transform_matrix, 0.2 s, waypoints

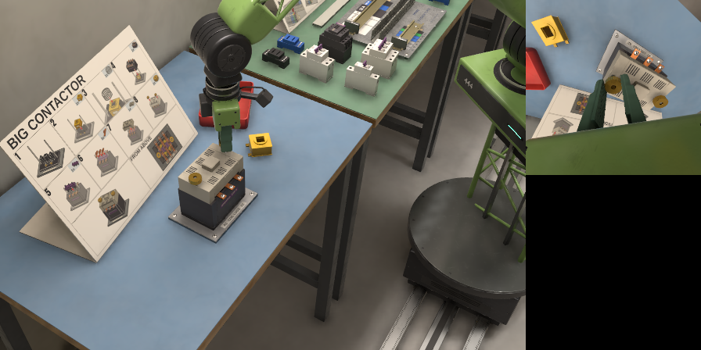R 900 97 141, 0 0 -100, 15 99 0, 24. Base. Camera 1154 1017 1024, -24 -66 -71, -94 34 1
matrix: -0.988 0.153 0.003 0.900 0.153 0.988 0.001 0.097 -0.002 0.002 -1.000 0.141; gripper: 0.024
base: 0.000 0.000 0.000

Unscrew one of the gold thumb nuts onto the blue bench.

matrix: -0.957 0.291 0.003 0.895 0.291 0.957 0.001 0.101 -0.003 0.002 -1.000 0.159; gripper: 0.016
